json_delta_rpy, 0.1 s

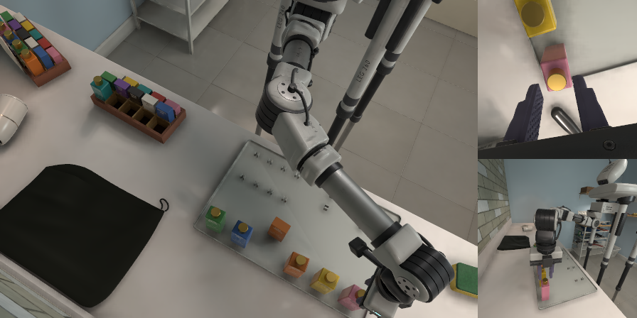R 659 495 130, 0 -1 -100, -99 -15 0, 33. Base. Camera 940 339 901, -37 -28 -89, -67 74 5

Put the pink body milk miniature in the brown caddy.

{}
